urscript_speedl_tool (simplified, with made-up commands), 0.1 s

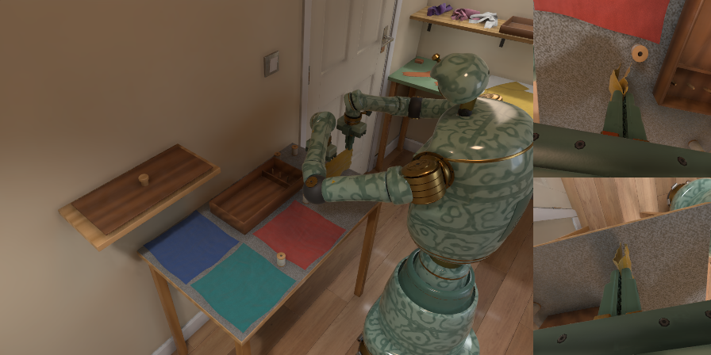R 315 957 1369, -1 100 0, 74 0 -67, 2. L 180 959 1220, 0 100 -1, -74 1 67, 2. Base. Camera 1106, -2 63 78, 100 3 0

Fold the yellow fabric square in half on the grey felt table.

right: speedl(in_tool([-0.006, 0.018, 0.096, 0.09, 0.06, 0.00]), a=5)
right: rq_move(252)
left: speedl(in_tool([0.004, -0.017, 0.096, -0.16, 0.04, 0.00]), a=5)
left: rq_move(255)
set_base([0.000, 0.000, 0.00])
